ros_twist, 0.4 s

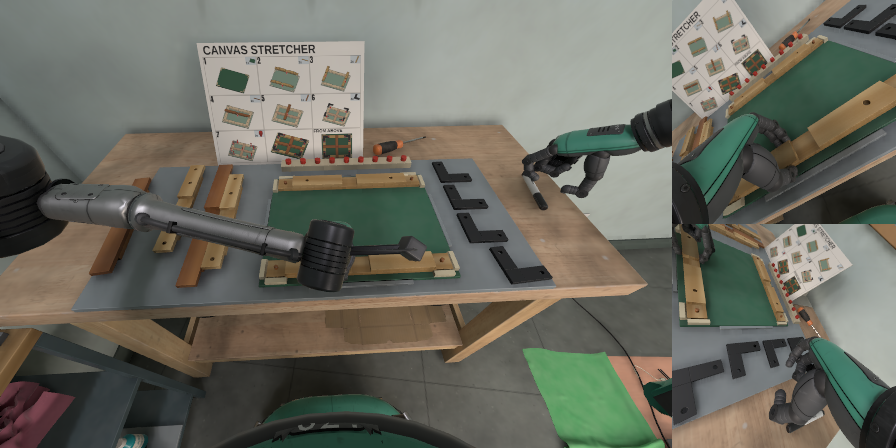R 462 -432 133, -1 0 -100, 71 70 -1, 23, tips 16 20 106, 17 73 108, 6 43 74, -10 41 66, -21 39 60. L 369 -33 38, 0 -6 -100, -100 2 0, 34, tips 15 -23 124, 24 -73 126, 6 -72 125, -10 -43 56, -22 -42 51. Base. Head -3 46. Camera 113 -5 463, 64 -4 -77, -5 -100 0

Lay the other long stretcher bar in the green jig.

right_twist: {linear: {x: 0.000, y: 0.000, z: 0.000}, angular: {x: 0.00, y: 0.00, z: 0.00}}
right_gripper: {position: 0.023}
right_thumb: {thumb_x: 0.000, thumb_y: 0.000, thumb_z: 0.000}
right_index: {index_x: 0.000, index_y: 0.000, index_z: 0.000}
right_middle: {middle_x: 0.000, middle_y: 0.000, middle_z: 0.000}
right_ring: {ring_x: 0.000, ring_y: 0.000, ring_z: 0.000}
right_little: {little_x: 0.000, little_y: 0.000, little_z: 0.000}
left_twist: {linear: {x: 0.000, y: 0.000, z: 0.000}, angular: {x: 0.00, y: 0.00, z: 0.00}}
left_gripper: {position: 0.043}
left_thumb: {thumb_x: 0.000, thumb_y: 0.009, thumb_z: 0.000}
left_index: {index_x: 0.000, index_y: -0.012, index_z: 0.001}
left_middle: {middle_x: 0.000, middle_y: -0.014, middle_z: 0.001}
left_ring: {ring_x: 0.000, ring_y: 0.003, ring_z: 0.011}
left_little: {little_x: -0.001, little_y: 0.001, little_z: 0.006}
cmd_vel: {linear: {x: 0.000, y: 0.000}, angular: {z: 0.000}}
head: {pan: 0.00, tilt: 0.00}
